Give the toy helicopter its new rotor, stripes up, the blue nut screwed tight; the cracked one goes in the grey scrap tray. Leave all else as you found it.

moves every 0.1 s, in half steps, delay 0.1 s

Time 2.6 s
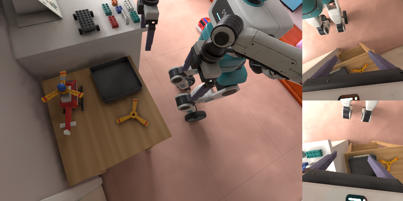C565 R509632392500600500518500402128e530596457 L555629332500600500518500402128e619558292

hold
R500496500 L500496500
R500484500e500484500 L500484500e500484500
R500468500e500466500 L500468500e500466500
R500454500e500456500 L500454500e500456500
R500448500e501452498 L500448500e502454501
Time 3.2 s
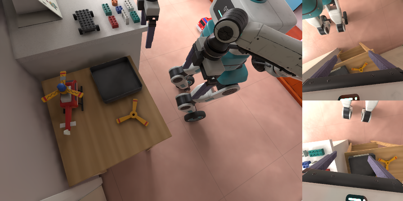C565 R509626392500600500518500402128e530590457 L555623332500600500518500402128e619551292

R501450498e501454498 L500450500e502456501
R500456500e501458498 L500456500e500458500
R500460500e500458500 L500460500e500458500
R500460500e500458500 L500460500e500458500
R500460500e500460500 L500460500e500460500
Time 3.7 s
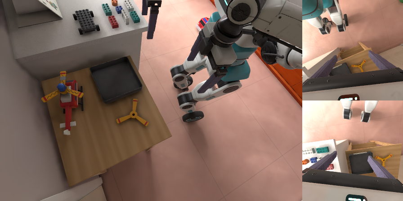C565 R509613392500600500518500402128e530577456 L555610332500600500518500402128e619539292

R500464500e499464502 L500464500e500462500
R500476500e498470503 L500476500e497464498
L500490500
hold
hold
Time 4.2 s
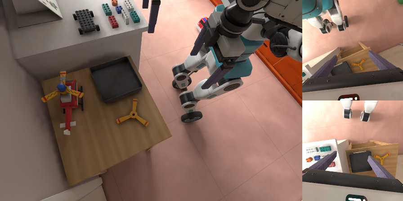C565 R510608392500600500518500402128e530572457 L555605332500600500518500402128e618532292

R500496500
hold
B500500501
B501500507
B502500517
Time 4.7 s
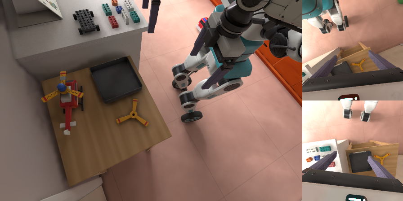C565 R510607391500600500519500402128e530572456 L556604332500600500519500402128e619532292

B503500528
L501500498 B504500538
R501500498 B505500548
B506500557
L501500498 B506501564
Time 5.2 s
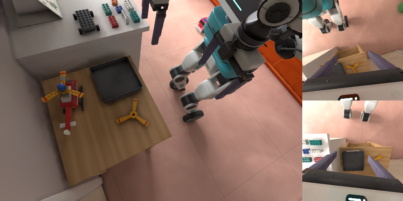C565 R512607371500600500534500406128e522572439 L568604320500600500534500406128e637533291

R501500498 B507501569
L503500499 B508501573
B508500576
B507500577
R500498500 B507500576
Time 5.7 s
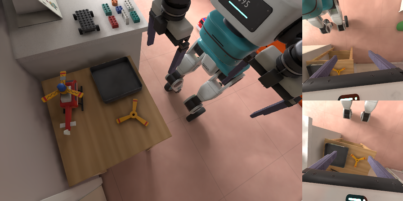C565 R525608339500600500559500420128e516571406 L593604305500600500560500420128e668533297

B508501573
B508501568
B506500562
B505500555
B505500547
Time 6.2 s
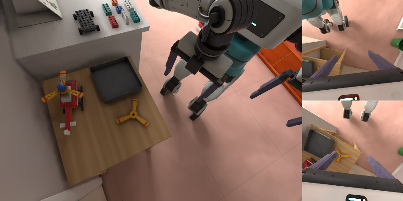C565 R544607314500600500578500437128e518571376 L618604299500600500578500437128e692533309

L498500499 B504500537
B503500527
R499500502 B502500516
R496500502 L497500501 B502500503
L497500501 B511500486
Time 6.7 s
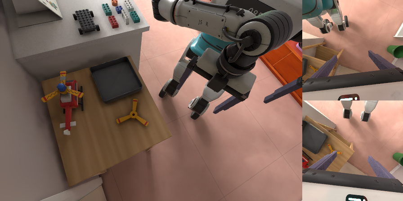C565 R552607306500600500583500444128e520571366 L626604297500600500583500444128e699533314

B526500468
L495502497 B540499453
R493504496 B546498445
B544498447
L499498502 B535498458
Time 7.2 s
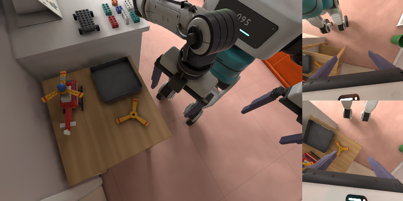C565 R522608303500600500572500431128e501572369 L594605282500600500572500431128e670532286

B521499476
R506498501 L505498503
L508498502 B499500500
B499500499
R498500499 B502500497
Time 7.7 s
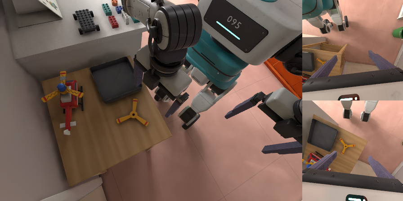C565 R515607304500600500569500428128e497572370 L586604279500600500569500428128e661532280

B504500496
B505500494
B506500493
B506500493
B507500492
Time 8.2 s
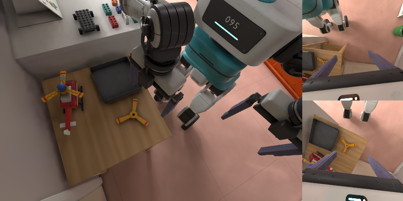C565 R511607304500600500568500426128e494571370 L582604278500600500568500426128e657532277

B508500491
B508500490
B508500490
B509500489
B510500488
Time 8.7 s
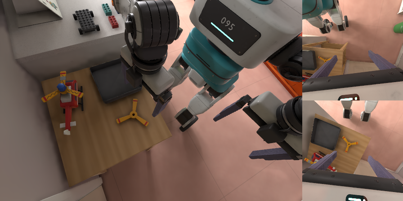C565 R505607304500600500565500424128e490571371 L574604275500600500565500424128e649532272

B510500488
B510500488
B510500488
B510500487
B511499487
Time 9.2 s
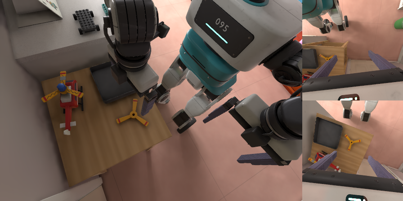C565 R497607305500600500561500421128e486571373 L565604273500600500561500421128e639532266

B511499487
B510500488
B510500488
B510500488
B510500488
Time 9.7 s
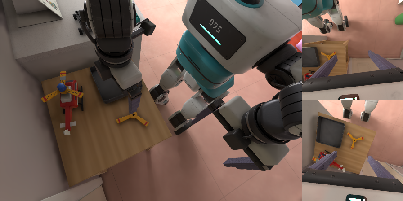C565 R488607307500600500557500418128e481571375 L555604271500600500557500418128e629532260

B509500489
B508500490
B508500491
B507500491
B507500492
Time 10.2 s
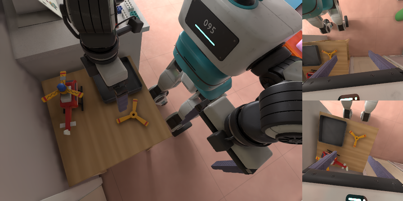C565 R482607308500600500554500416128e477571376 L547604270500600500554500416128e621532256

B506500493
B505500494
B504500495
B504500496
B503500497
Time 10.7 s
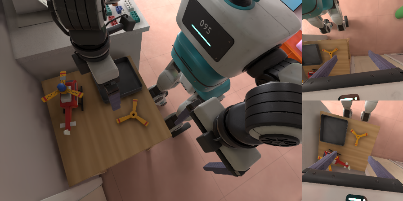C565 R478607309500600500552500414128e475571377 L542604269500600500552500415128e616532254

B501500498
hold
hold
hold
hold
hold
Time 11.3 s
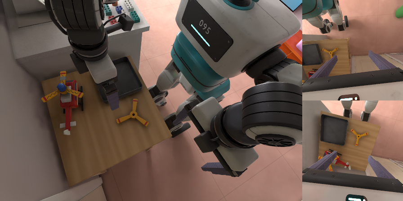C565 R478607309500600500552500414128e474571377 L542604269500600500552500414128e615532254

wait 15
L500500496501496503500
L501498487502488504500
L501496475505480508500
L501496466506472510500e535518495
L502496457508462514500e544524496
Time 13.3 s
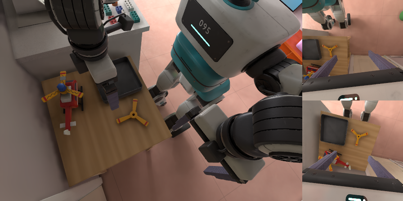C565 R478607309500600500552500414128e474571377 L542604264494600503563506423128e620536253

L503496451511454516500e551536493
L504502446517448519500e554548490
L503510444521446519500e555560489
L502516445526442520500e552572486
L497524450530440520500e545580487
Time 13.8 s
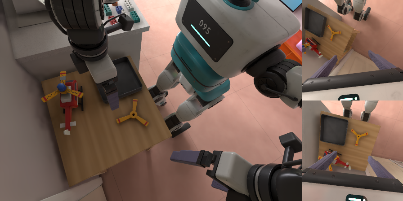C565 R478607309500600500552500414128e474572377 L543605250472595513589530466128e635551250

L489534456534442518500
L478544466540446514500
L466550480544448512500
L451554497547454511500e487600483
L434556514547462507500e472602481
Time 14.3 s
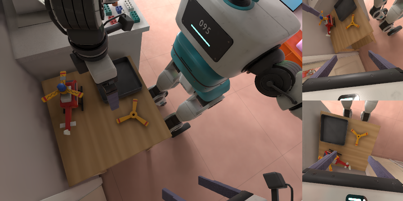C565 R478607309500600500552500414128e474572377 L535617243449581529585543529128e639578245

L421554532547468502500e450600482
L400550552547472500500e430594482
L399548566542482495500e420576486
L403536575535488492500e414558489
L405530583529494489500e409546493
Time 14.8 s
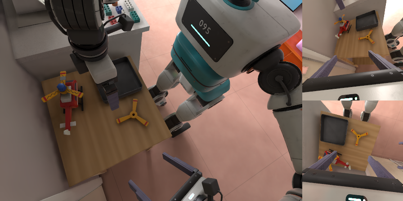C565 R478607309500600500552500414128e474572377 L509630257443567548577521561128e619602241

L412526587521498487500e405530495
L420522585514502488500e412518499
L432518581509504489500e417510502
L445516574503504490500e425502505
L454514566499504490500e433496507
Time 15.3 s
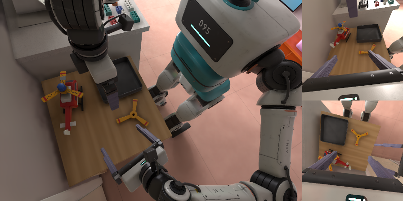C565 R478607309500600500552500414128e474572377 L489636281453566558580503561128e594606241

L463512555498504492500e442492508
L470510543497504494500e455490506
L479506532496502495500
L489504519497502498500
L495502509
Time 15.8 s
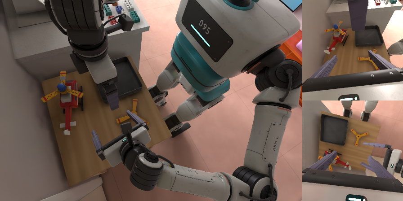C565 R478607309500600500552500414128e474571377 L481639292459571558582500558128e582605243

hold
L500500500
hold
hold
R491504504500508500460e496494507 L500500500500500500460
R477512507500518500460e491486520 L498500499500500500460
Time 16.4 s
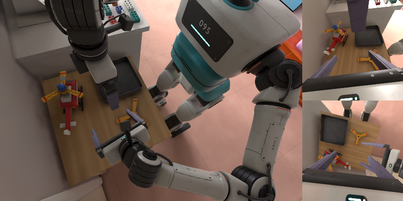C565 R477608309500600500549500413128e474571378 L481639292459571558582500558128e582605243

R457520514500534500460e486484531 L488500505500500500460
R437528521500548500460e483486537 L472500509500500500460
R422536526500560500460e484478539 L446500517500500500460
R414540528500568500461e486488540 L421500523500500500460
R410542531498570499500e486504529 L404500529500500500460
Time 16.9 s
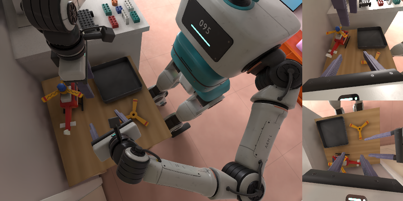C565 R459616315500600500503500400043e470567387 L470639296460571558582500557065e570605247

R410544531498570499500 L396500531500498500477
R411542529499570502500 L401500530
R412540527501570503500 L413500525
R420538525501562503500 L436500518
R431534522500554500500 L461500512
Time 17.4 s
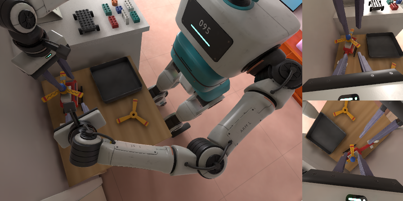C565 R435628324500600500441500419043e468572390 L446639304460571558582499557042e547600263

R451522516499538502500 L482500503
R472512509499522502500
R486506504501510503500
L500500500
hold
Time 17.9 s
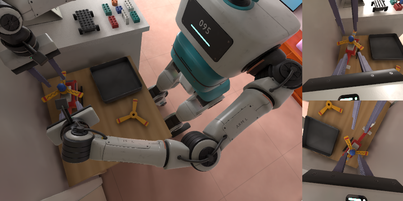C565 R427631326500600500425500434043e469574388 L443639304459571558581500558042e546599265

hold
R500508500 L500504500
R500520500 L500512500
R502534501 L500522500500502500500
R501542503499498497500 L499528502
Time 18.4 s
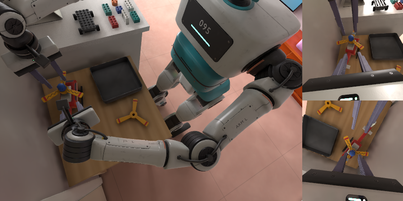C565 R428635326499600500426500433043e468576389 L443642304459571558582500557042e545601265

R501540503 L499532502
R500534500500500500500 L500532500
R501528498e501508503 L500524500
R501520498e501500503 L498514499500502500500
R500510500e499504502 L500508500
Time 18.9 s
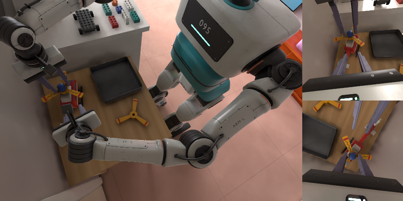C565 R428644326500600500426500433043e468579390 L443649304460571558582500557042e545603267

Re501506503
hold
R500500500500500500460
R500500500500500500460
R500500500500500500460
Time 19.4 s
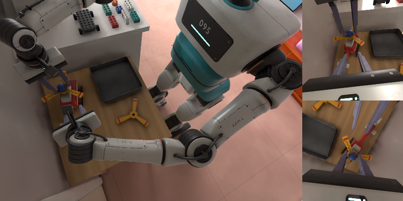C565 R428645326500600500426500433030e468580390 L443649304460571559582500557042e545603267

R500500500500500500469
hold
R500498500500494500500
R500496500500488500500
R500496500500478500500
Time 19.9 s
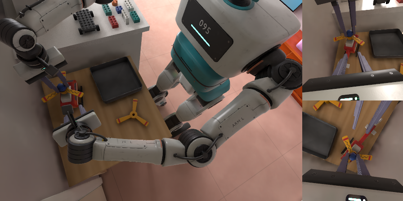C565 R428645326500600500429500430030e468580390 L443649304460571559582500557042e545603267

R500496500500468500500
R500498500500462500500
R500498500500464500500
R500498500500474500500
R502500501500484500500
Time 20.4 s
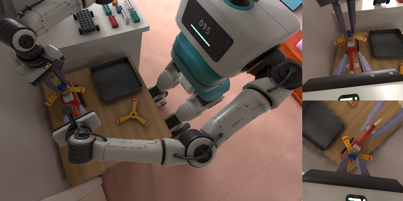C565 R428645326500600500454500411030e468580390 L443649304460571559582500557042e545603267

hold
R500500500500498500500
hold
hold
L500510500
L500524500
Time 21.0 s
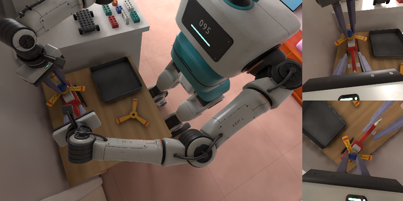C565 R428645326500600500457500410030e468581390 L443649304460571559582500557042e545604267

L497540501
L495550504
L490548513
L486540520
L487526518
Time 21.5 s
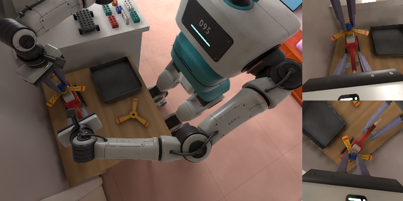C565 R428645326500600500457500410030e468581390 L442661306460570559583499556042e543608273

L489518515
L493510508
hold
hold
L500500500500500500460
L500500500500500500460
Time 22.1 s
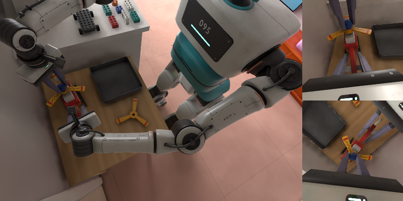C565 R428645326500600500457500410030e468581390 L440664309460571559583500556042e541608276

L500500500500500500460
L500500500500500500473
hold
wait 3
R500500500500456500500e499494502
R500500500500412500500
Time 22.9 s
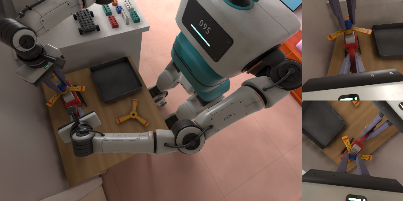C565 R428645326500600500461500408030e468580390 L440664309460571559582500557018e541608276

R500500500500396500500
R500500500500396500500
R500500500500396500500
R500500500498396499500e499494502 Le497500501
R501500498498396499500
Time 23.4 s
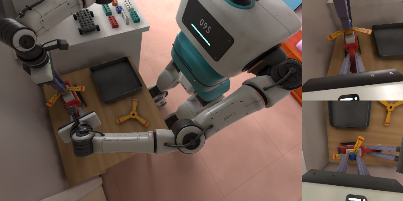C565 R428645326500600500555500416030e468580390 L440664309460571558582500557018e541608276

R501500498500396500500
R501500498500396500500
R501500498498396499500
R501500498498396499500
R501500498500396500500e500494500 Le497500501
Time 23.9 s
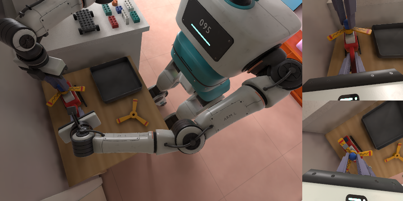C565 R428644326500600500600500500030e468580390 L440664309460571559582500557018e541608276

R501500498500396500500
R501500498498396499500
R501500498498396499500
R503500499500396500500
R503500499500396500500e500494500 Le497500501
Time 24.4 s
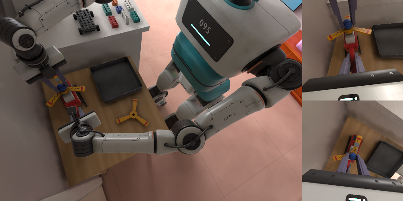C565 R428644326500600500554500584029e468580390 L440664309460571559583500556018e541608276

R501500498498396499500
R501500498498396499500
R501500498500396500500
R501500498500396500500
R502500501498404499514
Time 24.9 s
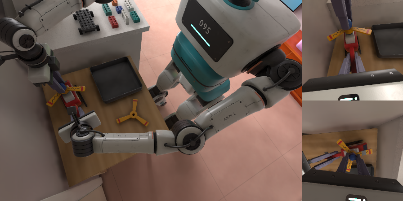C565 R428644326500600500459500591029e468580390 L440664309460571559583500556018e541608275

R502500501498442499500e499494502 Le499500502
R500500500500480500500
hold
hold
hold
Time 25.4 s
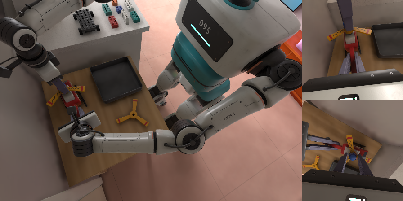C565 R428644326500600500429500570043e468579390 L440664309460571559583500556018e541608276

hold
hold
R500500500500544500500
R500500500500590500500
R500500500500604500500
R500500500500604500500
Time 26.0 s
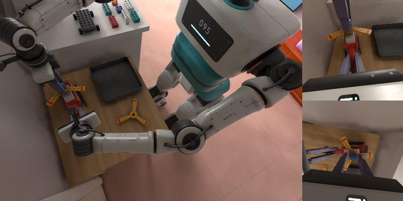C565 R428644326500600500475500597043e468580390 L440664309460571559583500556018e541608276

R500500500501604498500e501496498 Le500500500
R500500500501604498500
R500500500500604500500
R500502500502604501500
R500500500502604501500e500496500 Le500500500
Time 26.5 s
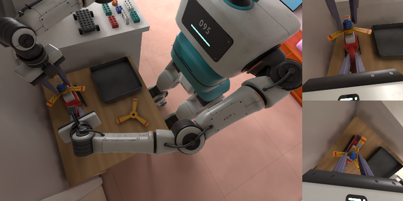C565 R428644326500600500568500573043e468580390 L440664309460571559583500556018e541608276

R500500500500604500500
R499500502500604500500
R500500500500604500500
R501500498500604500500e501498498
R502500501501604498500
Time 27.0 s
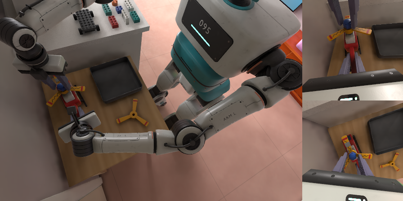C565 R428644326500600500598500482043e468580390 L440664309460571559583500556018e541608276

R500500500500604500500
R500502500500604500500e499498502 Le498500499
R500500500500604500500
R500498500500606500500
R500500500500604500500
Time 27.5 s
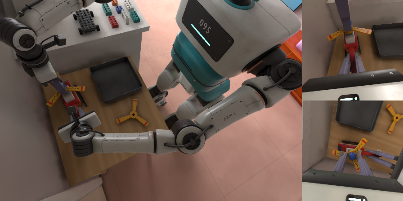C565 R428644326500600500538500407043e468580390 L440664309460571559583500556018e541608276

R499500502500604500500e500498500 Le498500499
R500500500500604500500
R500500500500604500500
R501500498500604500500
R500500500500604500500e500496500 Le500500500
